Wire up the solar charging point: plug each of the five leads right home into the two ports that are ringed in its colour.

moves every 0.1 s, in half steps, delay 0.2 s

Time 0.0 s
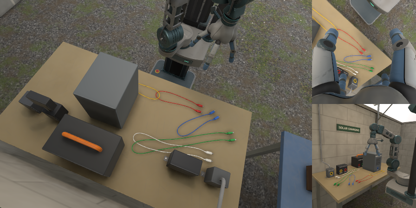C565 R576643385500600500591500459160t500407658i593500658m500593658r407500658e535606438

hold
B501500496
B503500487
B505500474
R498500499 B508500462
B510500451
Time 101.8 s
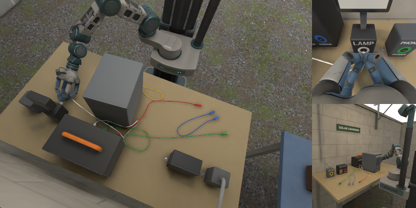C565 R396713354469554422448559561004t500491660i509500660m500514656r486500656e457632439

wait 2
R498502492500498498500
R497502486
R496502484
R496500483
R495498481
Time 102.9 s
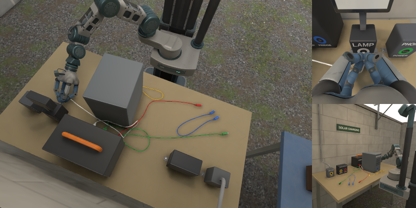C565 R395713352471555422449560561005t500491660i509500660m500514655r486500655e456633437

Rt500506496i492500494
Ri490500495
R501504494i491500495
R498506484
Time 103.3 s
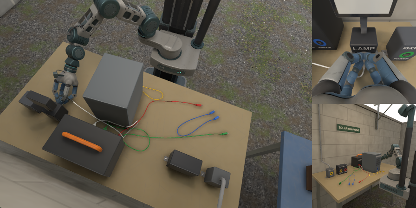C565 R395712350470554421448560561007t500490659i510500659m500516656r485500656e456633436

R500508482500498502500t500506497
Rt500505497i492500496
Rt500510494i486500492m500492496r508500496
R502506489500500500500t500514492i479500488m500486493r514500493
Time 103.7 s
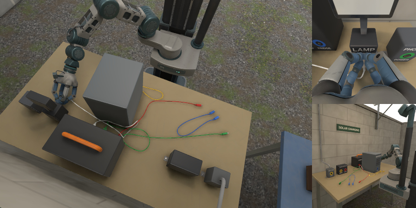C565 R394713349470554421447559561006t500490659i509500659m500515656r485500656e455634435

Rt500515492i478500487
R500506490m500486493r514500493
R500504490t500512493i481500489m500487493r512500493
R500502490t500502497i494500494m500495497r505500497
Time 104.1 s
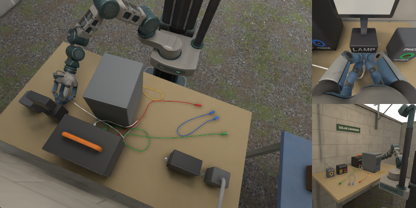C565 R394713349470554422447559561005t500491658i509500659m500515656r485500656e455634435

Rt500490499i509500498m500504500r496500500
R500500490t500487500i514500499m500507502r492500502
R503500495m500508502r491500502
R505502503t500489502i512500502m500508503r492500503
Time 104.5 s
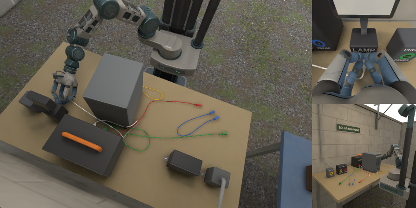C565 R394713349470554422447559561014t500485655i514500656m500518656r481500656e455633435

R509504510t500490502i510500502m500507501
R512508522i508500502m500504501r499500501
R510510524t500497501i502500501r501500500
Rt500502500i498500500m500499500r502500499
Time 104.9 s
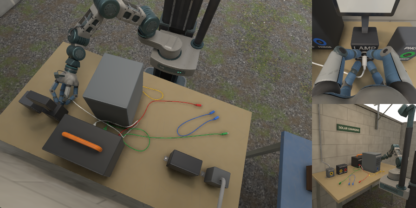C565 R396713351470554421447559561032t500475658i525500658m500526658r476500658e456633437

Rt500503500m500497499
hold
hold
hold
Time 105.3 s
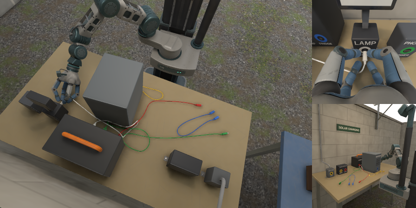C565 R396714353470554421447559561028t500477658i523500658m500524657r478500657e456633438

R499502502m500499500
R497502503
R495502503
R499504502
hold
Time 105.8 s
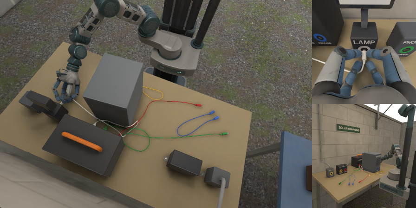C565 R396715353470554421447559561027t500477658i523500658m500523657r478500657e456633438

hold
Rt500505500i495500500m500495500r504500500
hold
Rt500506500i495500500m500495500r505500500
Rt500506500i494500500m500495500r505500500
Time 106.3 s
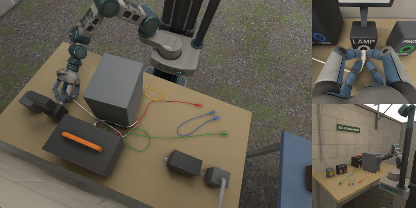C565 R396715354470554421447559561022t500479658i521500658m500521657r479500657e455633438

Rt500506500i495500500m500495500r505500500
Rt500506500i494500500m500495500r505500500
Rt500506500i494500500m500500499r501500500
Ri494500500
